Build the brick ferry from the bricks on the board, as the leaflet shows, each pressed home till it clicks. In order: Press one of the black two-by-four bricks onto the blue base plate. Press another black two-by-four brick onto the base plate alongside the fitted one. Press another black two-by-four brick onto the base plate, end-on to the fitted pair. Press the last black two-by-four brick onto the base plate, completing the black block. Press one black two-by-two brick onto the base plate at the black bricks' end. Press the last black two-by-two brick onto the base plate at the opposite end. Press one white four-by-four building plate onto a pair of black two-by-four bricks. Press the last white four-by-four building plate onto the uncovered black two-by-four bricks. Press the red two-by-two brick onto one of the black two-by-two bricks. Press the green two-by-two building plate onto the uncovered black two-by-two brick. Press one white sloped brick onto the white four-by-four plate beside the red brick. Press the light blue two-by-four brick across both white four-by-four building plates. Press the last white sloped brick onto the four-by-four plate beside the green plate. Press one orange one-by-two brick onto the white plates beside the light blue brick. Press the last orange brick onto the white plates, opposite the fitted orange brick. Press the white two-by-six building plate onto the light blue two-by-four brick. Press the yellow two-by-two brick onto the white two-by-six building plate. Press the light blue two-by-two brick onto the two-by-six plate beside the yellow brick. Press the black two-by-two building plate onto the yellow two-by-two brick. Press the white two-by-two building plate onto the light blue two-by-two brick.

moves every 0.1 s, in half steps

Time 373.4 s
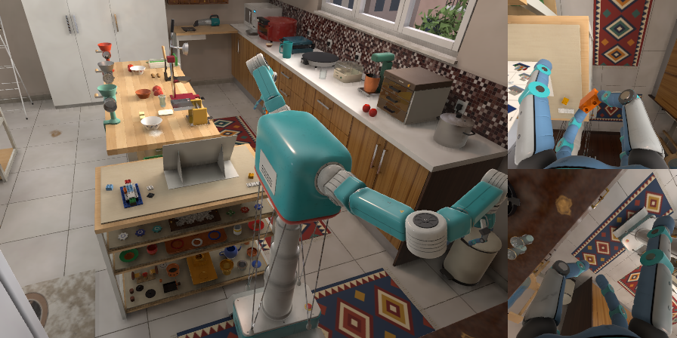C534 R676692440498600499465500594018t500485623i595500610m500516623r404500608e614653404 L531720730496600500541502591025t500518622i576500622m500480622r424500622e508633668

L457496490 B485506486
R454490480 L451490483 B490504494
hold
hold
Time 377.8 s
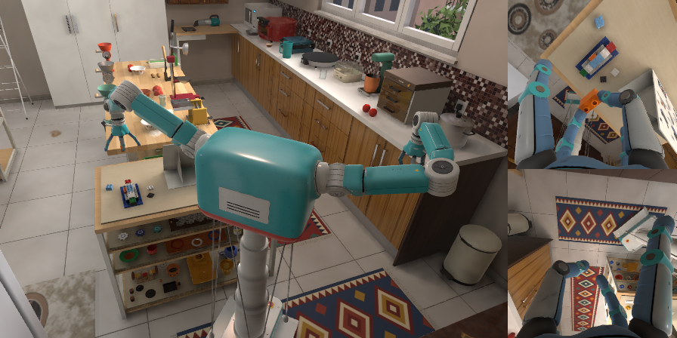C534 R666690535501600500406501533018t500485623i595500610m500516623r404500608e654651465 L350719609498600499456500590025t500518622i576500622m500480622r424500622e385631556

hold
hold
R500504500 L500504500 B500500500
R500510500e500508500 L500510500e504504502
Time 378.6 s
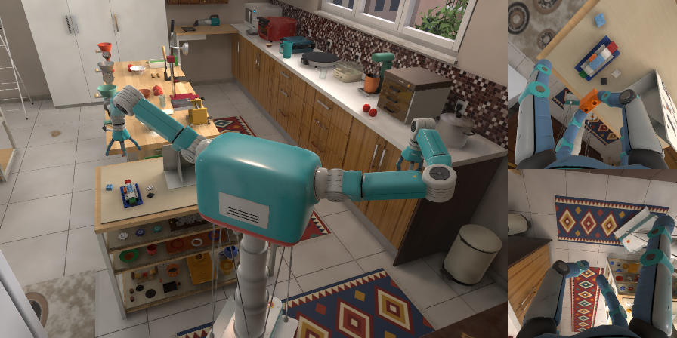C534 R666697535501600500406501533018t500485623i595500610m500516623r404500608e654657465 L349727609498600499456500590025t500518622i576500622m500480622r424500622e386636558

R499552498e499540498 L500552500e502540508
R499548498e499538498 L500548500e503538505
R501542497e500538500 L499542498e505536504
R500542500e500538500 L499540498e504536502
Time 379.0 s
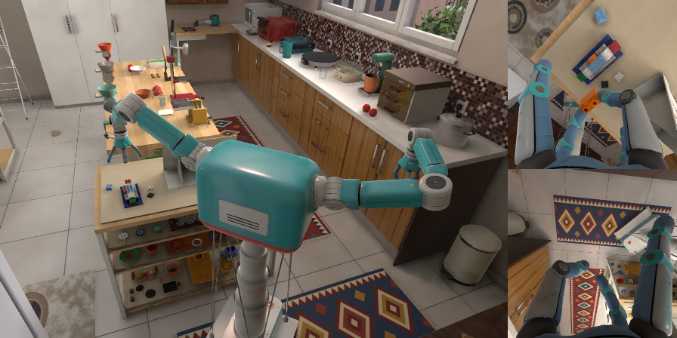C534 R666707535501600500406501533018t500485623i595500610m500516623r404500608e653666465 L349737609498600499456500590025t500518622i576500622m500480622r424500622e387645559

R500540500e498536501 L500540500e504536502
R500540500e498536501 L502542499e504536502
R499544498e500538500 L499544498e505538504
R499546498e500538500 L499546498e505540504
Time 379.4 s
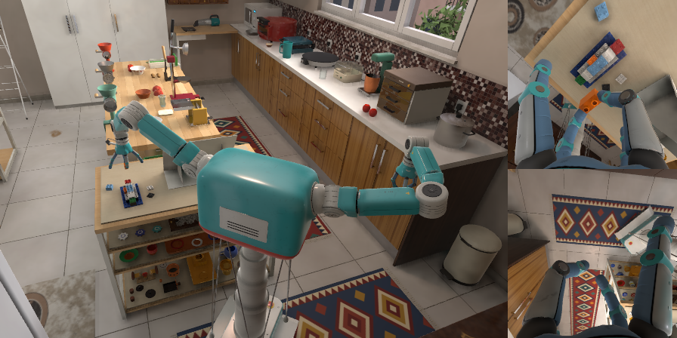C534 R666716535501600500405500533018t500485623i595500610m500516623r404500608e653674465 L349746609498600499456500590025t500518622i576500622m500480622r424500622e387654560

R502546499e498538501 L500546500e505540504
R500546500e498540501 L500544500e505540504
R499546498e498540501 L500544500e505540504
R499544498e498538501 L500544500e505540504
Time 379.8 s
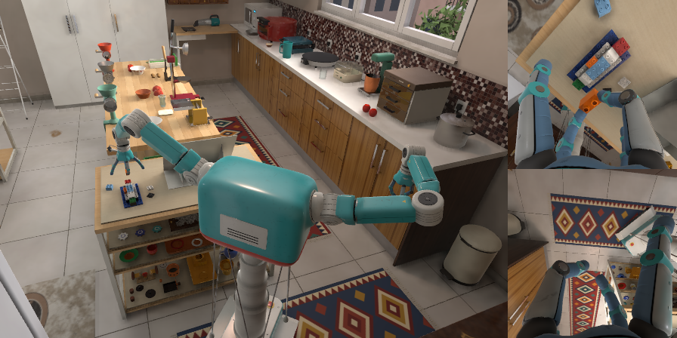C534 R666726535501600500406501533018t500485623i595500610m500516623r404500608e653682465 L349755609498600499456500590025t500518622i576500622m500480622r424500622e388663561

R500544500e498536501 L500546500e505540504
R500546500e498534501 L499546498e506540506
R499544498e497534499 L499544498e506538506
R499544498e497532499 L500542500e506536506
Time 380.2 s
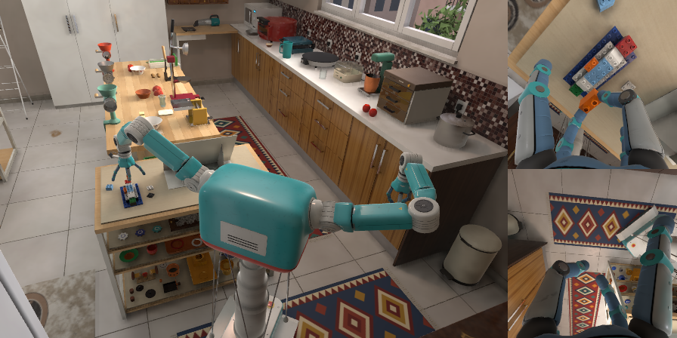C534 R666735535500600500406500533018t500485623i595500610m500516623r404500608e652690465 L349765609498600499456500590025t500518622i576500622m500480622r424500622e389672563

R501542497e496530500 L500540500e506536506
R500540500e496528500 L500540500e507536505
R500534500e497528502 L502536499e509534504
R499524498e496522500 L501528497e509526504
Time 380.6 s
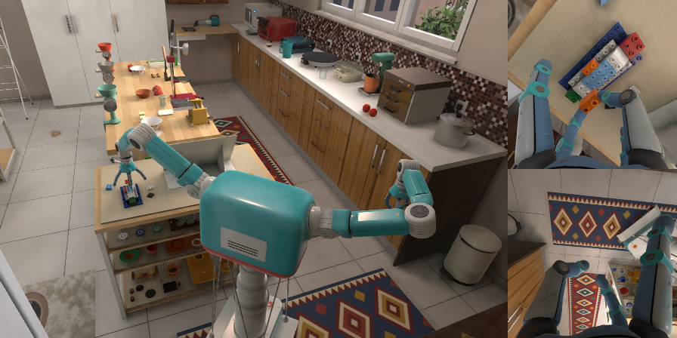C534 R666743535501600500406500533018t500485623i595500610m500516623r404500608e651697465 L350773609498600499456500590025t500518622i576500622m500480622r424500622e391680564

R501516497e497512499 L499516498e506514503
hold
R499502498
hold
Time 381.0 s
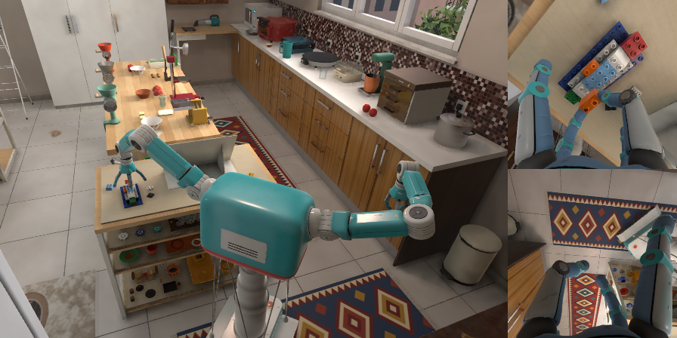C534 R666744535501600500406500533018t500485623i595500610m500516623r404500608e651698464 L349773609498600499456500590025t500518622i576500622m500480622r424500622e391681564

hold
hold
L503504510500502500500
L506506522
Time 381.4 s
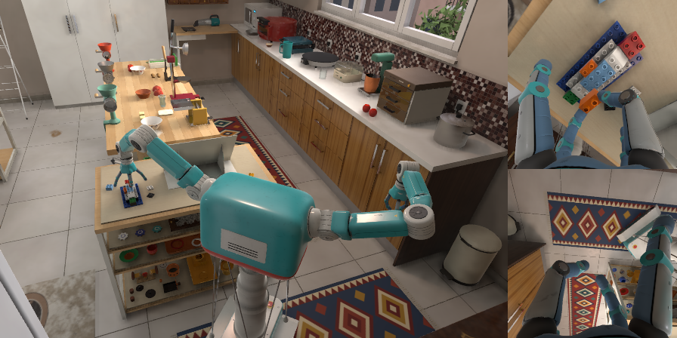C534 R666744535501600500406500533018t500485623i595500610m500516623r404500608e651698464 L350774610498600499456500590025t500518622i576500622m500480622r424500622e391682565

L507522528502502499500
L508538525502502499500
L504530514
L500512504
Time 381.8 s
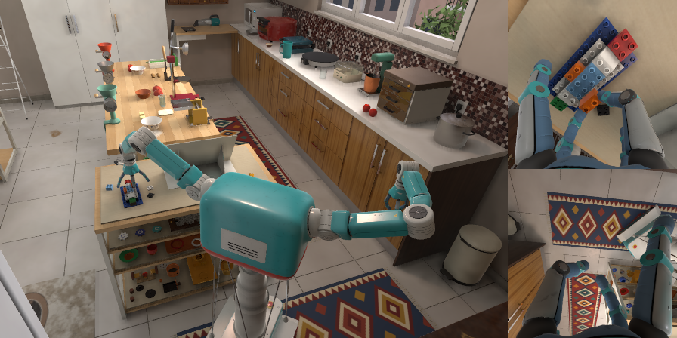C534 R666744535501600500406500533018t500485623i595500610m500516623r404500608e651698464 L351779615498600500457500590025t500518622i576500622m500480622r424500622e389686567

L500502500
hold
hold
hold
L500504500
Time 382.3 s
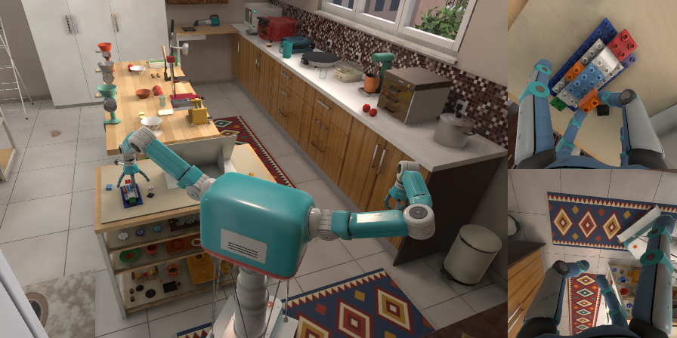C534 R666744535501600500406500533018t500485623i595500610m500516623r404500608e651698464 L351779615498600500457500590025t500518622i576500622m500480622r424500622e389686567

L500508500
hold
hold
hold
hold
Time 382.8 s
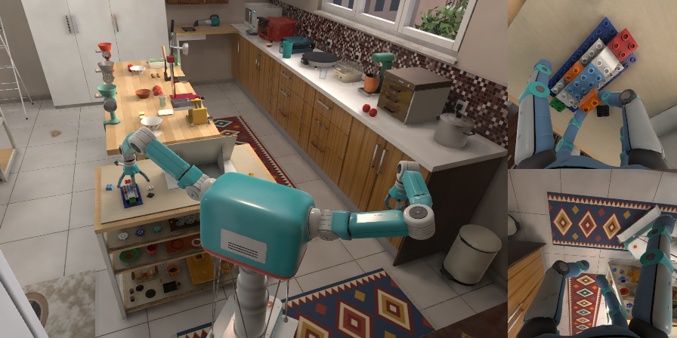C534 R666744535500600500406500533018t500485623i595500610m500516623r404500608e651698464 L351779615498600500457500590025t500518622i576500622m500480622r424500622e389687568

Le495502491
Le491506484
Le489508481
Le488508484
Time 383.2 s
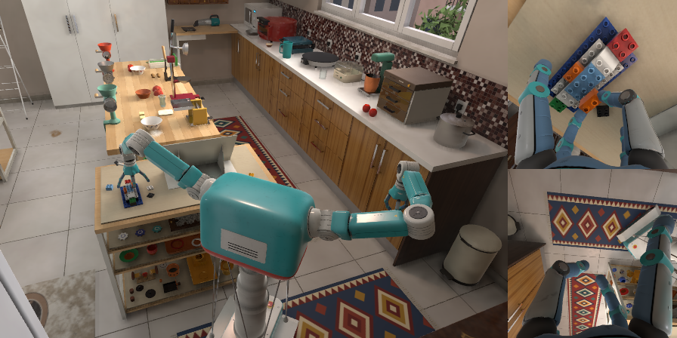C534 R666744535500600500406500533018t500485623i595500610m500516623r404500608e651698464 L351779615498600500457499590025t500518622i576500622m500480622r424500622e387688565

Le488510484
Le490510483
Le491510484
Le491510484
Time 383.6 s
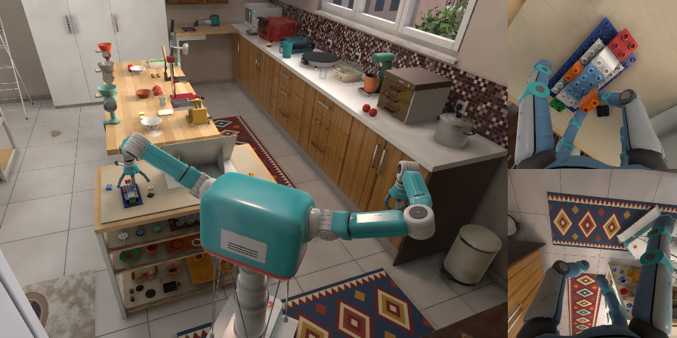C534 R666744535500600500406500533018t500485623i595500610m500516623r404500608e651698464 L351779615499600500457499590025t500518622i576500622m500480622r424500622e385690562

Le490512483
Le490512483
Le491512484
L499502498e491514484
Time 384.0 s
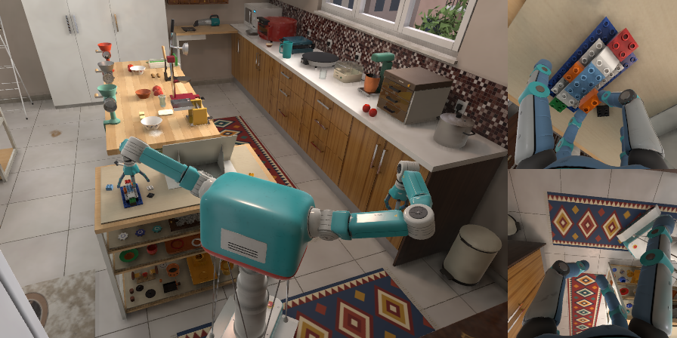C534 R666744535501600500406500533018t500485623i595500610m500516623r404500608e651698464 L351779615499600500457499590025t500518622i576500622m500480622r424500622e383693559

Le491516484
Le491516484
Le491518484
Le491520484
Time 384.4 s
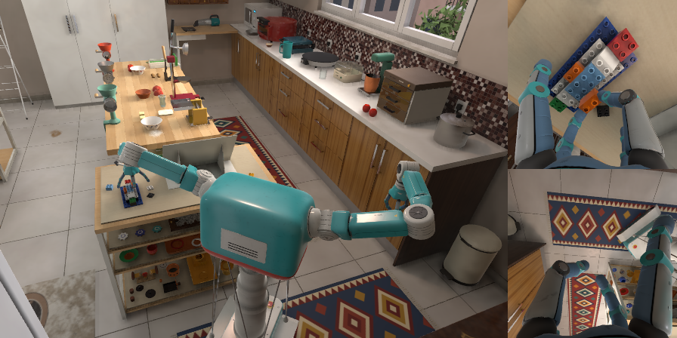C534 R666744535500600500406500533018t500485623i595500610m500516623r404500608e651698464 L351779615499600500458499591025t500518622i576500622m500480622r424500622e381697556

L499502498e491522484
Le491522484
L499502498498500501500e491526484
Le491530484
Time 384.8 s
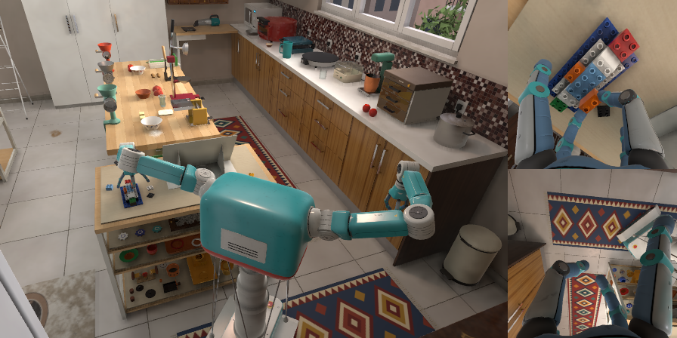C534 R666744535501600500406500533018t500485623i595500610m500516623r404500608e651698464 L351779615498600500458500591025t500518622i576500622m500480622r424500622e379702552

Le493530483
Le494530485
Le495530487
Le495536487
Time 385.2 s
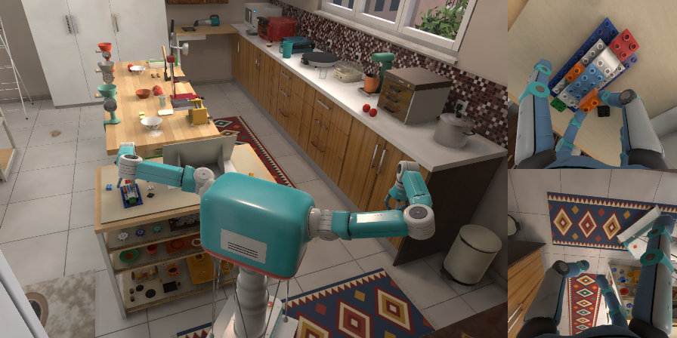C534 R666744535500600500406500533018t500485623i595500610m500516623r404500608e651698464 L351779615498600500458500591025t500518622i576500622m500480622r424500622e377709550

hold
hold
hold
hold
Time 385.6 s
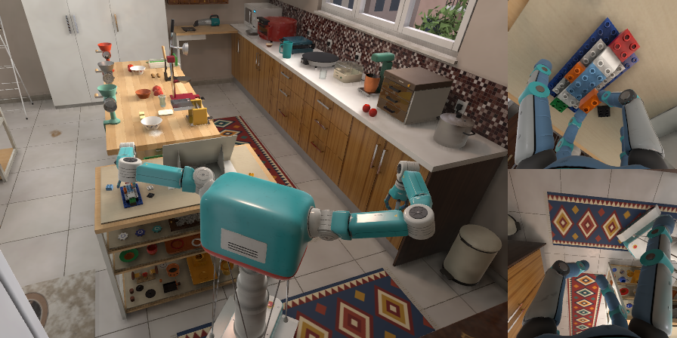C534 R666744535500600500406500533018t500485623i595500610m500516623r404500608e651698464 L351779615498600499458500591025t500518622i576500622m500480622r424500622e377712549

hold
L502502503
L505504509502500499500
L505510509
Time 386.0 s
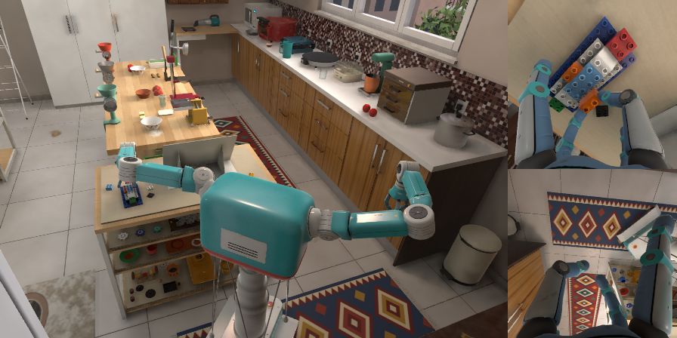C534 R666744535500600500406500533018t500485623i595500610m500516623r404500608e651698464 L352780616499600500458499591025t500518622i576500622m500480622r424500622e377711549

L502518508501500497500
L500524504e502492515
L498528501
L499522498
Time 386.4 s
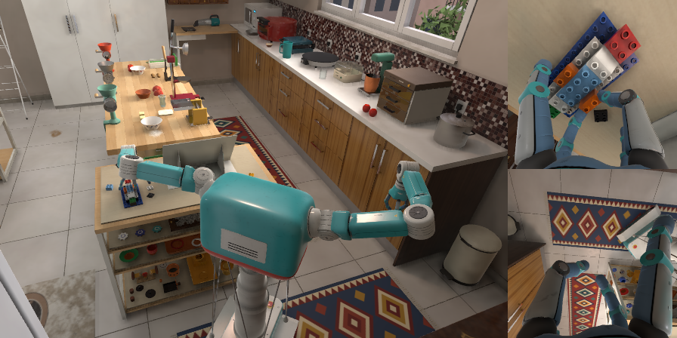C534 R666744535500600500406500533018t500485623i595500610m500516623r404500608e651698464 L352785616500600500458500591025t500518622i576500622m500480622r424500622e377711552

L499514498
L499508498
hold
hold
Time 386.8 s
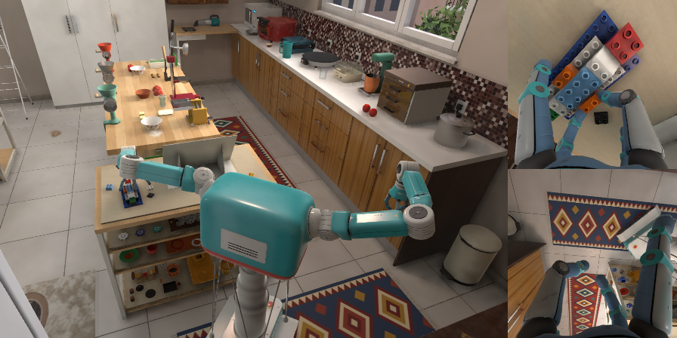C534 R666744535501600500406500533018t500485623i595500610m500516623r404500608e651698464 L352786616500600500458500591025t500518622i576500622m500480622r424500622e377711552

L498502501500502500500
L498504501
hold
L499504498
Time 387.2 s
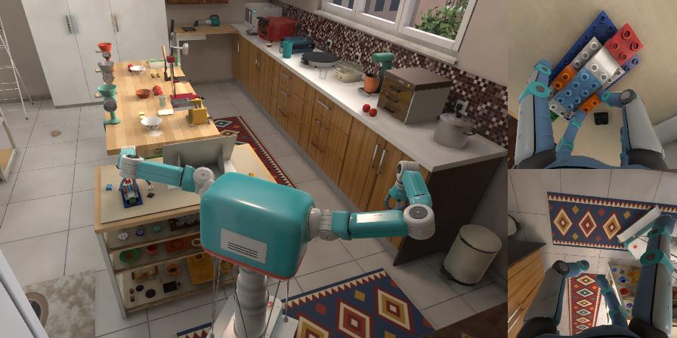C534 R666744535501600500406500533018t500485623i595500610m500516623r404500608e651698464 L352786617500600500459500591025t500518622i576500622m500480622r424500622e377711553

L499508498
L499512498
L499520498
L499526498
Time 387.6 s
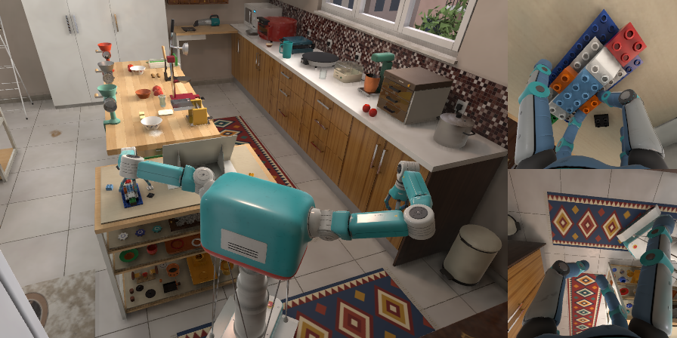C534 R666744535500600500406500533018t500485623i595500610m500516623r404500608e651698464 L352787617499600500458500591025t500518622i576500622m500480622r424500622e377711553

L499518498
L499518498
L499518498498502501500
hold
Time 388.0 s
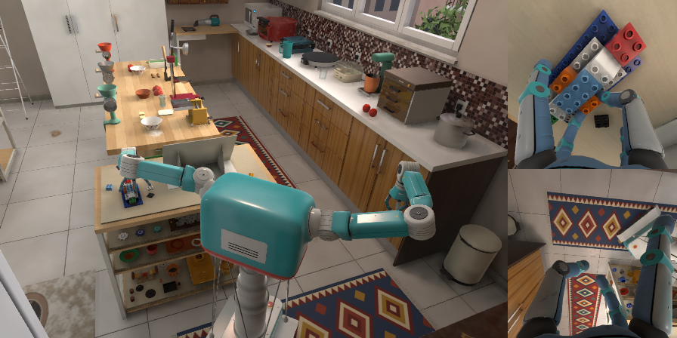C534 R666744535500600500406500533018t500485623i595500610m500516623r404500608e651698464 L352788617499600500459499591025t500518622i576500622m500480622r424500622e377711554

hold
L499514498t500483491i499500500m500526486r501500500
L499508498t500494498i499500500m500510497
L499504498t500501500i501500500m500500501r499500500
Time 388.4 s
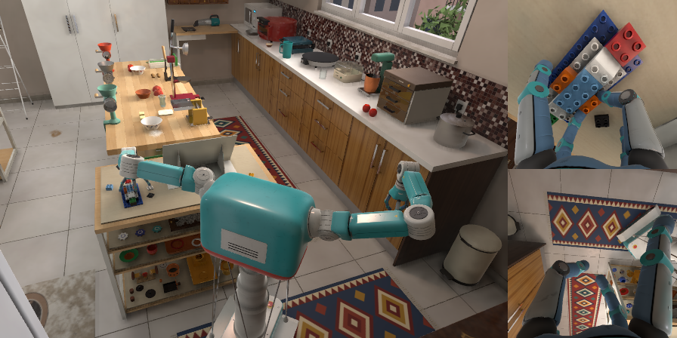C534 R666744535500600500406500533018t500485623i595500610m500516623r404500608e651698464 L352787617499600500459499591026t500519622i575500622m500479622r425500622e377710554

L501496497t500502500i501500500m500499500r499500500
L501468497t500503500m500498500
L502444499t500498499m500501499
L511456498t500499500i504500498r496500498
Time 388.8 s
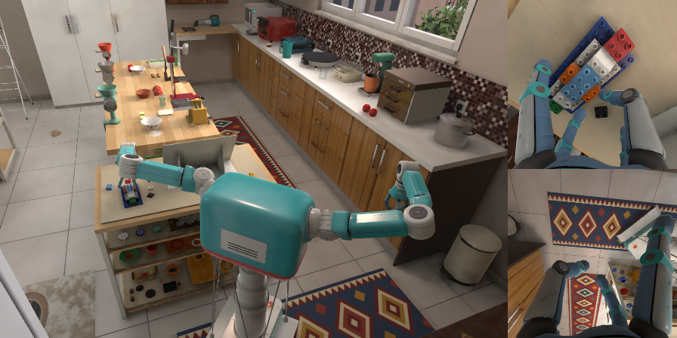C534 R666744535501600500406500533018t500485623i595500610m500516623r404500608e651698464 L352779616499600500459499591029t500520622i577500622m500478622r423500622e377709551

L527486498t500500501i511500494m500501500r489500494e498504485
L550502499t500502501i512500493m500499501r486500491e498506480
L573502499t500502501i511500493r487500491e499502478
L592502500500502500500t500502500i508500494r490500492e500498479
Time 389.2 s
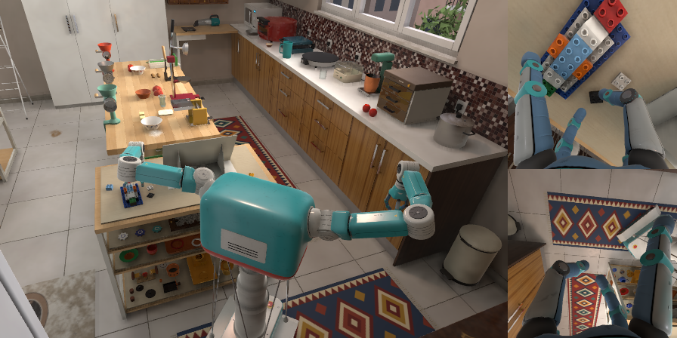C534 R666744535501600500406501533018t500485623i595500610m500516623r404500608e651698464 L365778616499600500460500591031t500522623i589500614m500477623r410500613e377710547

L603502502i507500495e500498488
L607502505t500501500r496500496e500498500
L610502506501502497500i503500497
L609502508i503500497
